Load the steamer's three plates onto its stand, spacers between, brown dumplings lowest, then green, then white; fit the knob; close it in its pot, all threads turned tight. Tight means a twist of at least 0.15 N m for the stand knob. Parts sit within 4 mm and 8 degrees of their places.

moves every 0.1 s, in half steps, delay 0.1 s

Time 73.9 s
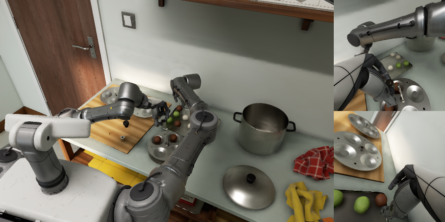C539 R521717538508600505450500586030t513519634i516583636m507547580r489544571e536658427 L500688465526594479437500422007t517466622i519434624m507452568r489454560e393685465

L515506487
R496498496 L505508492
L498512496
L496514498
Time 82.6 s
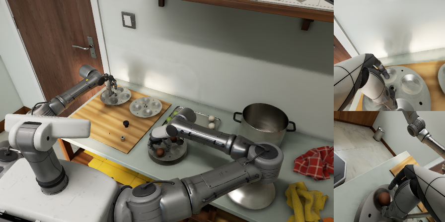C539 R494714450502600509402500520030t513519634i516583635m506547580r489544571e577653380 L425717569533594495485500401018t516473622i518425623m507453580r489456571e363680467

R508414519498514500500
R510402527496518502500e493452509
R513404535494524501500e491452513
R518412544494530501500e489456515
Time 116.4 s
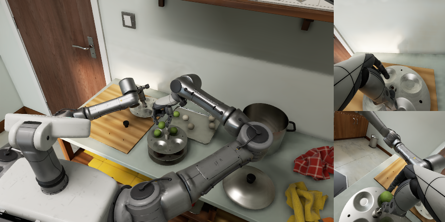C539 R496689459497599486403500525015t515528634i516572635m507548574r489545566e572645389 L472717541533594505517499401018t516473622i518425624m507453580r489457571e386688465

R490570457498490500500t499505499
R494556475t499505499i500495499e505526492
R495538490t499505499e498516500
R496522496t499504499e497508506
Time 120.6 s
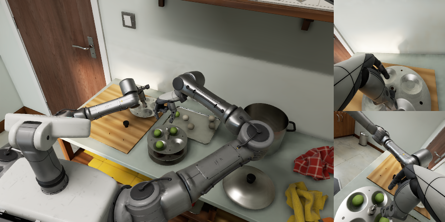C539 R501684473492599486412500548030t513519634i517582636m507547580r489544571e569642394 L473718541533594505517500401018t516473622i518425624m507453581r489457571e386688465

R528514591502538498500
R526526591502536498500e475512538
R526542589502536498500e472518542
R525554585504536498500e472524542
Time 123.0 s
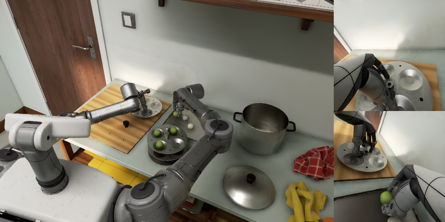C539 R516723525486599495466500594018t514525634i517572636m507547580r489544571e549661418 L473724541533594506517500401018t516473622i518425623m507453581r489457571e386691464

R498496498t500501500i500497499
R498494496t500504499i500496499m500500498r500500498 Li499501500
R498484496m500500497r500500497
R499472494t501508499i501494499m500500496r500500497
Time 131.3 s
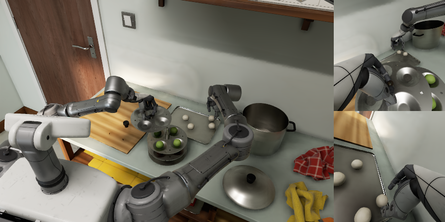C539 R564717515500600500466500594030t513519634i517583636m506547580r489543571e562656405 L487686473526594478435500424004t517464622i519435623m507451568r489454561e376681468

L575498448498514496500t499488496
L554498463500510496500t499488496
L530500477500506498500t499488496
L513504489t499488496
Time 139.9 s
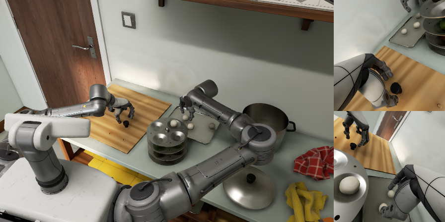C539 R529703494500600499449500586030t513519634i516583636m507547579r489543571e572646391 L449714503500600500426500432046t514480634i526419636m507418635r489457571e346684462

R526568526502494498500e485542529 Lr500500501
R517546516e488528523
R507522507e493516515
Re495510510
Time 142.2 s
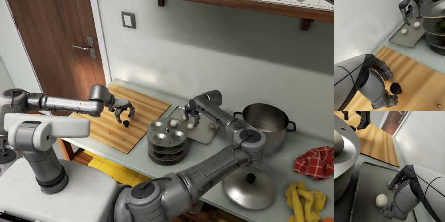C539 R534717500500600500445500583030t513519634i516583636m507547580r489543571e570652395 L449714503500600500426500433046t513480634i526419636m507418635r489457572e343658466

Le516414501
Le522418500
Le526426498
Le520446498
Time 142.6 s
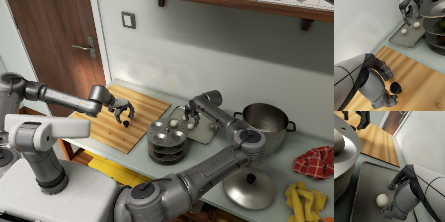C539 R534717500500600500445500583030t513519634i516583636m507547580r489543571e570652395 L449714503500600500426500433046t513480634i526419636m507418635r489457572e347636466

L498498498500498500500
hold
hold
hold
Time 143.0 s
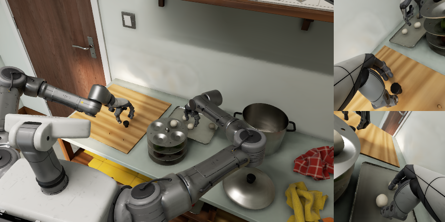C539 R534717500500600500445500583030t513519634i516583636m507547580r489543571e570652395 L449714503500600500427500432046t513480634i526419636m507418635r489457572e348633466

R498514496t500501500i500497500
R498530496t501504500i500494500
R498532498
R498520498t501504500i500494500
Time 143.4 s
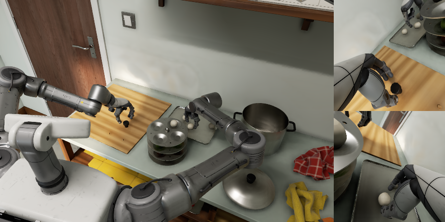C539 R534722499500600500445500583025t514521634i516578636m507547580r489543571e569655395 L449714503500600500427500432046t513480634i526419636m507418635r489457572e348633466

R498508498t500503501i500494500
Rt500503501i500494500
Rt501504500i500494500
Rt501506500i500494500
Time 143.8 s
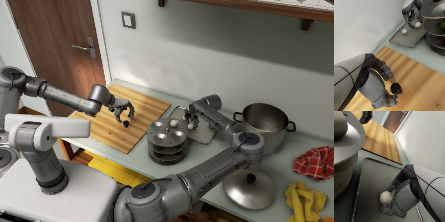C539 R534723499500600500445500583019t514524635i516573636m507547580r489543571e569656395 L449714503500600500427500432046t513480634i526419636m507418635r489457572e348633466

R498496498t500503499i500497499
R498492498t501506499i501494498m500500498r500500498
R498482498m500500497r500500497
R496470496t501507499i501494499m500500496r500500497e497482506
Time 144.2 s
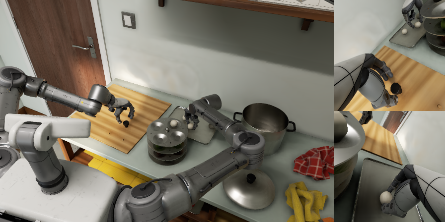C539 R534722499500600500445500583017t514525634i517570635m507547579r489544569e569655395 L449714503500600500427500432046t513480634i526419636m507418635r489457572e348633466

R485450489500502500500m500500497r500500497
R472430481500504500500m500500497r500501497
R460416472500506500500
R453410468500506500500
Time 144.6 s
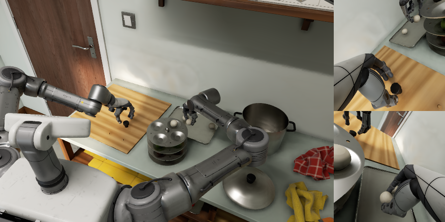C539 R529708496500600500447500585016t515526634i517570636m507547575r489544566e571647392 L449714503500600500427500432046t513480634i526419636m507418635r489457572e348633466

R449408465500506500500
R447408465500506500500e499450490
R443412463500508500500
R437420458498508500500
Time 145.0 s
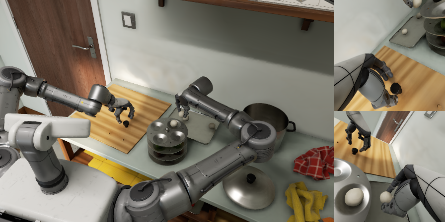C539 R518689489500600501452499588015t515527634i517570636m507547574r489544566e572636388 L449714503500600500427500432046t513480634i526419636m507418635r489457572e348633466

R426446451498510500500
R417474444500510502500
R413506442500512502500
R419528445498512500500
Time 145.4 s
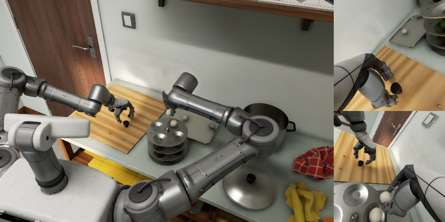C539 R501683477500600501459499591015t515527634i517570636m507547574r489544566e571633387 L449714503500600500427500432046t513480634i526419636m507418635r489457572e348633466

R434540456498508500500
R452542470500506502500
R476536482e495518514
R491528491e497512508
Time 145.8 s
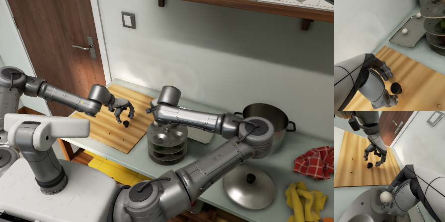C539 R491691471500600500464500593015t515527634i517570636m507547574r489544566e571637391 L449714503500600500427500432046t513480634i526419636m507418635r489457572e348633466

Re500510504
R500504498
hold
L498498498
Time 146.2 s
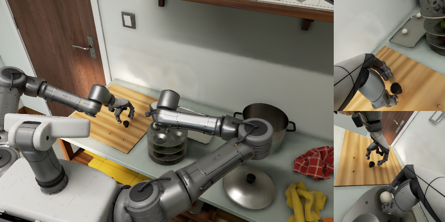C539 R491694470500600500464500593015t515527634i517570636m507547574r489544566e571638391 L449714503500600500427500432046t513480634i526419636m507418635r489457572e348633466

hold
hold
hold
R500498498
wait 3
Rt500503499i500497499
Rt500499500i500499500
Ri500501500
hold
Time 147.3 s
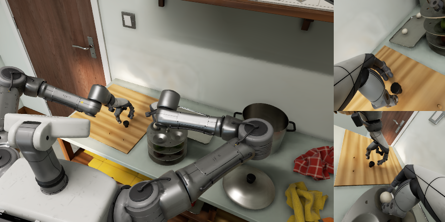C539 R491694470500600500464500593016t514526634i517570636m507547574r489544566e571638391 L449714503500600500427500432046t513480634i526419636m507418635r489457572e348633466

Rt500499500i500502500
Ri500502500
Rt499495500i500505500
Rt499493500i500510500m500500502r500499503
Rt499493500i500510500m500499503r500499504
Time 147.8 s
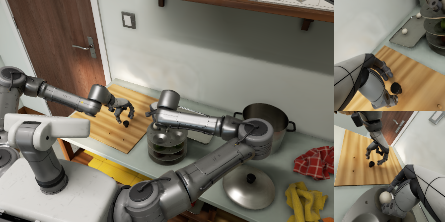C539 R491694470500600500464500593021t514523634i517574636m507547574r489544566e571638391 L449714503500600500427500432046t513480634i526419636m507418635r489457572e348633466

Rt499496500i499507500m500499504r500499504
Rt500499500m500500504r500500503
hold
Rt500501500
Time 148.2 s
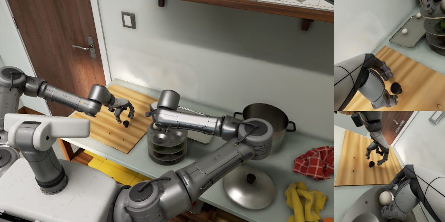C539 R491694470500600500464500593030t513518634i516583636m507546579r489543570e571638391 L449714503500600500427500432046t513480634i526419636m507418635r489457572e348633466

hold
R500490498
R500476498
R511466513500496500500
R529468537500490500500
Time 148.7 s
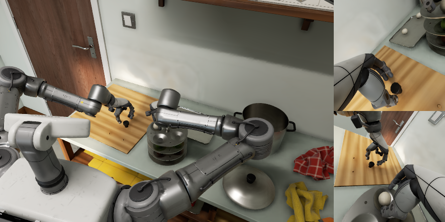C539 R491691471500600500463500593030t513519634i516583636m507547580r489544571e570636390 L449714503500600500427500432046t513480634i526419636m507418635r489457572e348633466

R547476558500486500500
R562484574500482500500
R567496580502480500500
R567512582502480498500
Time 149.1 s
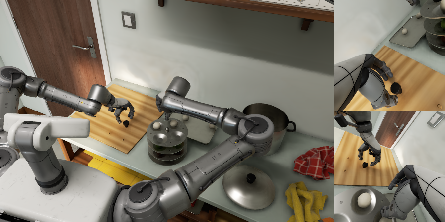C539 R500687482500600499455500589030t513519634i516583636m507547580r489544571e570634392 L449714503500600500427500432046t513480634i526419636m507418635r489457572e348633466

R566534576502480498500e478524542
R558554569502482498500
R554568565502484498500
R551578559500486498500
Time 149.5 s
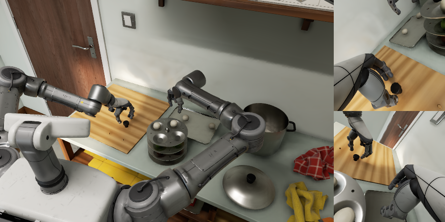C539 R515695501500600500441500581030t513519634i516583636m507547580r489544571e565642401 L449714503500600500427500432046t513480634i526419636m507418635r489457572e348633466

R547578556500486498500
R544576552502488498500
R536564543502490498500
R527550531502492498500
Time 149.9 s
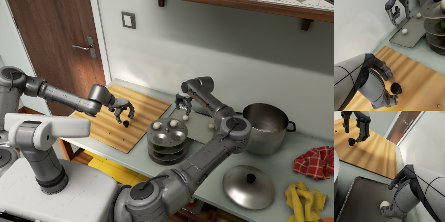C539 R526712513500600500433500574030t513519634i516583636m507547580r489544571e557654411 L449714503500600500427500432046t513480634i526419636m507418635r489457572e348633466

R515528515500494498500
hold
hold
hold
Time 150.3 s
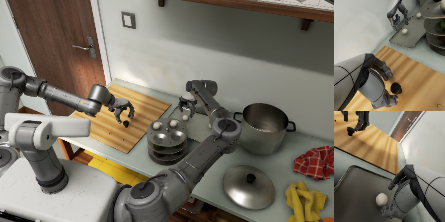C539 R529717517500600500431500572030t513519634i516583636m507547580r489544571e554657413 L449714503500600500427500432046t513480634i526419636m507418635r489457572e348633466

R498498498
R498508498t501504500i500495500
R496524498t501505500i500494500
R496530498t501505500i500494500
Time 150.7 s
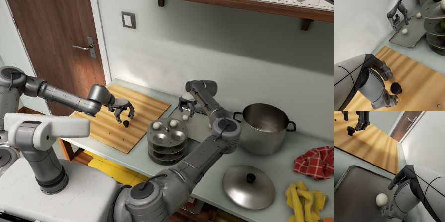C539 R528718517500600500431500572027t514521634i516581636m507547580r489544571e554658414 L449714503500600500427500432046t513480634i526419636m507418635r489457572e348633466

R498524498502500500500t501505500i500493500
R500512496t501504500i500493500e493506507
Rt501504500i500493500
Rt501505500i500493500
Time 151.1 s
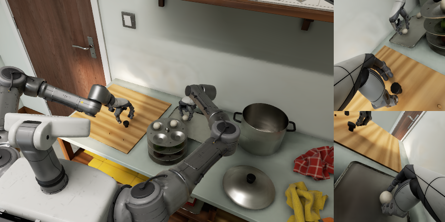C539 R528723517500600500431500572018t514526634i516573636m507547580r489544571e554659413 L449714503500600500427500432046t513480634i526419636m507418635r489457572e348633466

Rt500503499i500495499
Rt501505499i501495498m500500497r500500498
R498496498t500505499r500500497
R498488498t500505499m500500496r500500497
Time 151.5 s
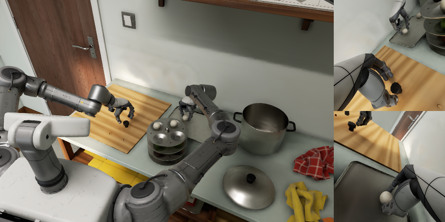C539 R528723517500600500431500572016t515526634i516571636m507547579r489544571e554660413 L449714503500600500427500432046t513480634i526419636m507418635r489457572e348633466

R498476496t500505499m500500497r500500497
R493458485500498500500
R483440466500494500500
R473428445500492500500
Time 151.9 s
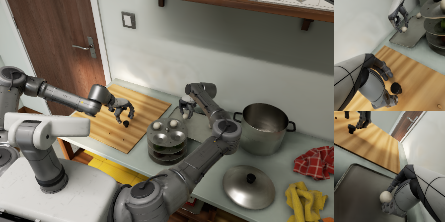C539 R527717515500600500430500571015t515527634i517571635m507547575r489544567e557655411 L449714503500600500427500432046t513480634i526419636m507418635r489457572e348633466

R466422433500488500500t500504499m500500499r500501499e535456463
R460418426498486500500e532452459
R459418424498486502500e528452458
R459418424498486502500
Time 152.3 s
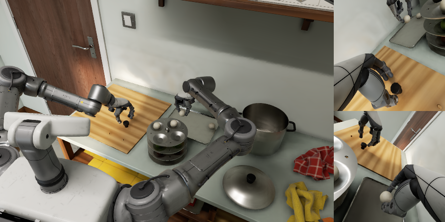C539 R520701501501600501424500565015t515527634i517570635m507547574r489545566e565645400 L449714503500600500427500432046t513480634i526419636m507418635r489457572e348633466

R459422422498486502500
R457428416498486502500
R452444409498484502500
R448462403498482500500e518474459
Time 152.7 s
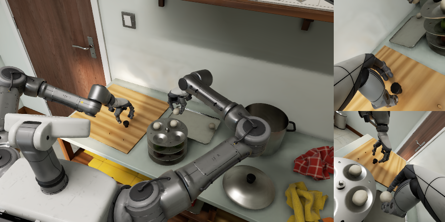C539 R513687486501600501419500558015t515528634i517570635m507547574r489545566e570638393 L449714503500600500427500432046t513480634i526419636m507418635r489457572e348633466

R447482399498482500500e518480459
R447498397498482502500e518490459
R447514399498482502500e517502463
R454530412498484502500e512506473
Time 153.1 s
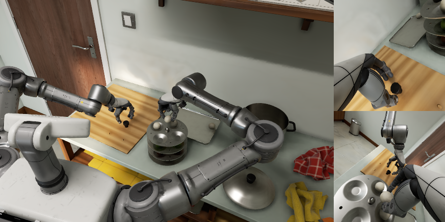C539 R501683463501600501411500546015t515528634i517570635m507547574r489545566e575634380 L449714503500600500427500432046t513480634i526419636m507418635r489457572e348633466

R464544433498488502500
R476546458498492502500
R490536481
R497522494
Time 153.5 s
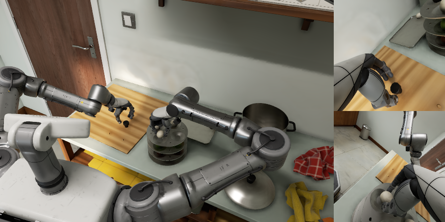C539 R495692451500600500408500539015t515528634i517570635m507547574r489545566e577636378 L449714503500600500427500432046t513480634i526419636m507418635r489457572e348633466

R498508498
hold
hold
hold
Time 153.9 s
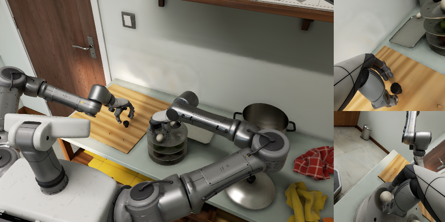C539 R494694450500600500408500539015t515528634i517570635m507547574r489545566e577637378 L449714503500600500427500432046t513480634i526419636m507418635r489457572e348633466

Rt500502500i500498500
Rt500499500i500500501
Ri500501500
Rt500499500
Rt500499500i500501499
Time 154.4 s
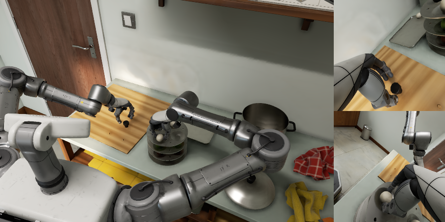C539 R495694450500600500408500539016t515526634i517571636m507547574r489545566e577637378 L449714503500600500427500432046t513480634i526419636m507418635r489457572e348633466

Rt500499500i500502500
Rt499495500i500505500
Rt499492500i500510500m500500502r500499503
Rt499494500r500499504
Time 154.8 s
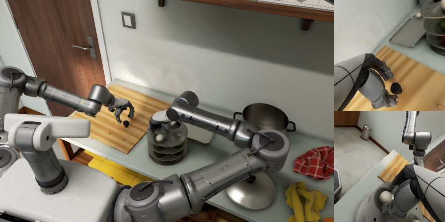C539 R494694451500600500408500539023t514522634i517577635m507547574r489544566e577637378 L449714503500600500427500432046t513480634i526419636m507418635r489457572e348633466

Rm500500505r500499504
Rr500500503
Ri499501500
Rm500500501
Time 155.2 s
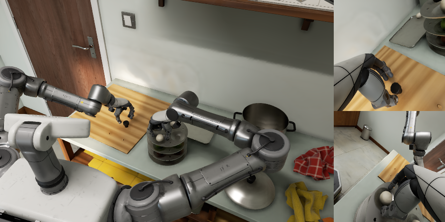C539 R494694451500600500408500539029t513519634i517582635m507547579r489544571e577637378 L449714503500600500427500432046t513480634i526419636m507418635r489457572e348633466

hold
R498490498m500500501
R500476498
R511466507502502498500
R532464525502508498500
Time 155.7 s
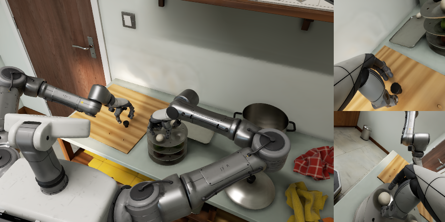C539 R496690451500600501408500540030t513519634i516583635m507547580r489544571e577635377 L449714503500600500427500432046t513480634i526419636m507418635r489457572e348633466

R554470543504512498500
R575478557506516497500
R585488560506518497500e500498498
R589494560507520495500
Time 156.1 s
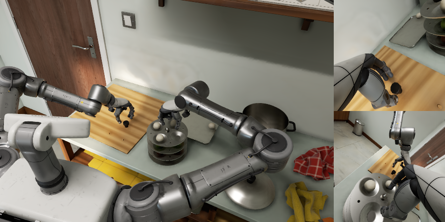C539 R510685463502600504413500549030t513519634i516583635m507547580r489544571e577634375 L449714503500600500427500432046t513480634i526419636m507418635r489457572e348633466

R587502558508520495500
R585516558508520495500
R585530558507520495500
R579542555507520495500
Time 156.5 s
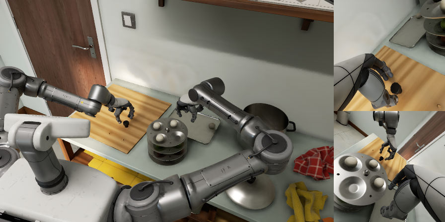C539 R529688476505600508421500562030t513519634i516583635m507547580r489544571e577637376 L449714503500600500427500432046t513480634i526419636m507418635r489457572e348633466

R574554553507518493500e496528522
R570562550507516493500e494528526
R568564550507516495500
R568566550507516495500
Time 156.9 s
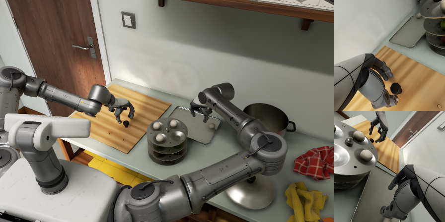C539 R545701488510599510429500571030t513519634i516583635m507547580r489544571e577643380 L449714503500600500427500432046t513480634i526419636m507418635r489457572e348633466

R566566548505516492500
R562562546505514492500
R551552539505512494500
R536536527504508496500
